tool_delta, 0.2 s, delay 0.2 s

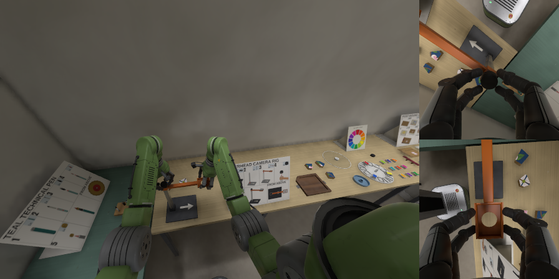R -30 644 420, -26 97 -4, -15 0 99, 46, tips 18 -31 146, 18 31 146, -18 31 146, -18 -31 146. L -229 615 390, 0 100 0, -72 0 -70, 23, tips 18 20 146, 18 -19 146, -18 -19 146, -18 20 146. Base. Camera 912, 0 64 76, 100 0 0

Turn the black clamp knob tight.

R500500500500500500485t500510498i500486496m500487497r500513497 L500500500501500389499i500500500m500500500r500500501 B500500500
